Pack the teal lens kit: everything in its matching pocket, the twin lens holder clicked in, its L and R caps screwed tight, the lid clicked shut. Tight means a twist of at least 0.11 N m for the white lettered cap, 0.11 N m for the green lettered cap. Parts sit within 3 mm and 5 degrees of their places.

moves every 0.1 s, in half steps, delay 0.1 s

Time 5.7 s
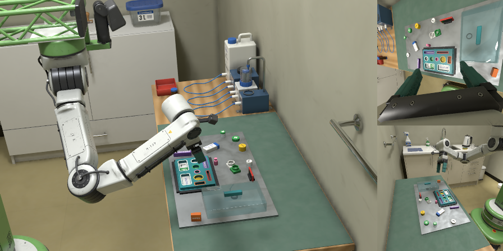C528 R498721622516588544524540411094e426704560

R511562569467522516500e587452510
R508560565466522509500e590450518
R507558560466524505500e591446525
R508554554468524497500e592444535
R508550549469524490500e590444543
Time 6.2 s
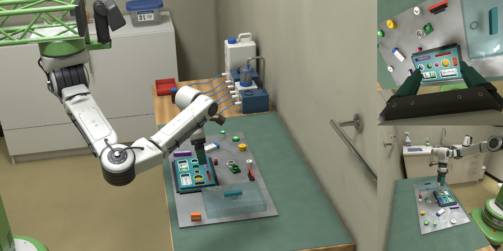C528 R501736638511598516503515401094e445694564

R510544546472522485500e587444550
R513538541475520478500e581444556
R514530537480518474500e575446560
R516524533485516472500e568446561
R517518532490514472500e561446564
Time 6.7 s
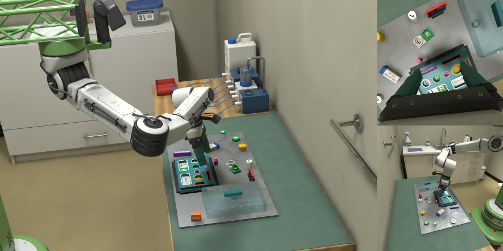C528 R504748650529595486483491402094e471676580

R518512530494512469500e552454564
R518506530497508471500e544458562
R517502527501506473500e537458558
R516500525501504476500e531464553
R516498522504502480500e524466544
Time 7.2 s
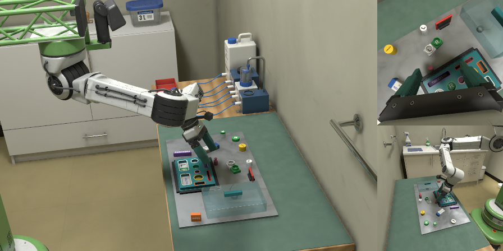C528 R509751657549585480473493404094e481667594

R513496518504502484500e518474539
R510496515505502487500e513480532
R508498511503500490500e508488523
R503498506e506490510
hold
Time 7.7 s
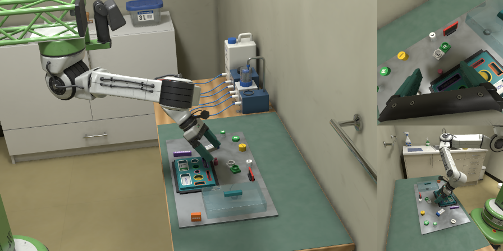C528 R512750662561577481471500404094e485660603

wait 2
R500500500500500500460
R500500500500500500460
R500498500500500500460
hold
R500500500500500500460
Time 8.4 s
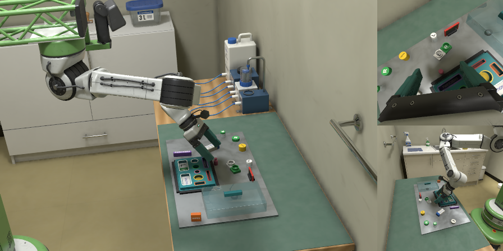C528 R512750662561577482471500404085e485660603

R500500500500500500460
R498500499500500500460
R498498499500500500467
hold
hold
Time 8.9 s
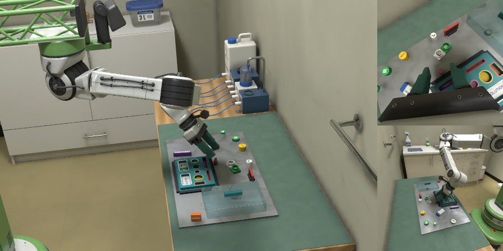C528 R512750662561577482471500404045e485660603

R500500500
hold
R507510499
R517528498
R517538498
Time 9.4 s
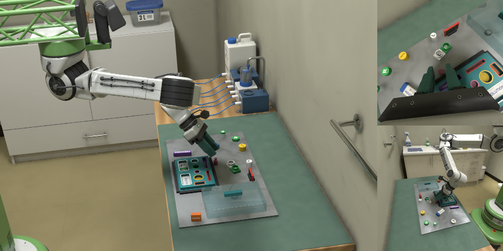C528 R513752662561577482471500404030e485662603

R510536498
R502524501501502498500
hold
R498502499500500500500
hold
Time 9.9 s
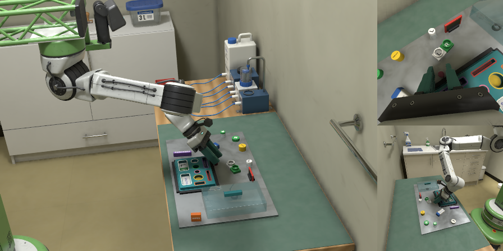C528 R515758662561577481470500405030e485666604

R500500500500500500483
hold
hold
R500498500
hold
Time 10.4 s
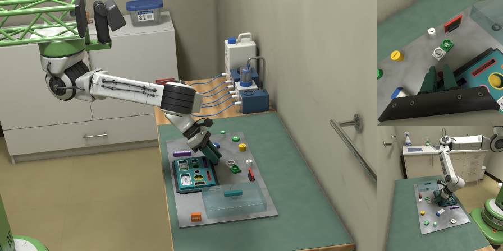C528 R515758662561577481470500404015e485666604

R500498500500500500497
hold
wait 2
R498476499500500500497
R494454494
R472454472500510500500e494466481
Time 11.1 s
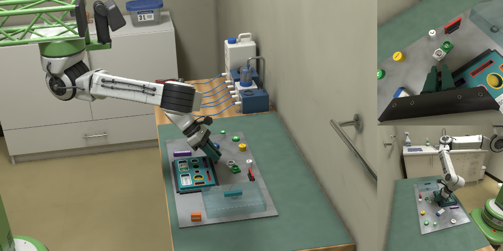C528 R515753661561577481470500404014e485663603

R447468447500520500500
R432486432498522499500
R432498432498522499500
R446512449500518500500
R465520468499514502500
